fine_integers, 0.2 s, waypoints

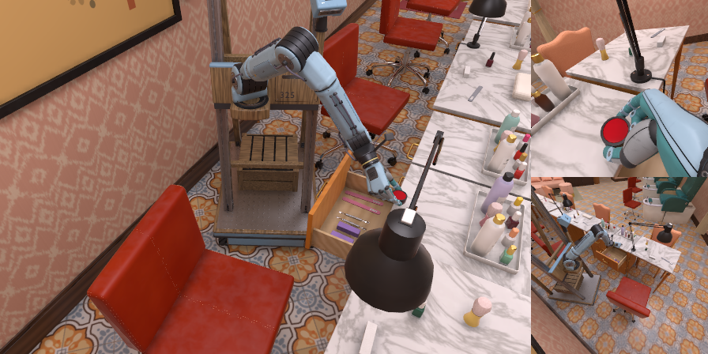R 706 466 278, 16 73 -67, 98 -22 0, 31, tips 15 13 124, 15 73 125, 6 45 63, -10 42 56, -22 41 51. Camera 1592 71 1201, -72 -4 -69, -4 100 -1
70642,46636,27763,-19333,-15503,-8662,3091,1476,1318,12426,1538,7339,12526,622,4479,6302,-993,4236,5603,-2168,4145,5118

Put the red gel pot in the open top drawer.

63117,44516,18547,-21413,-13508,-9471,1635,1599,3448,12040,1700,5231,12016,623,4435,6305,-1004,4258,5568,-2103,4059,5198
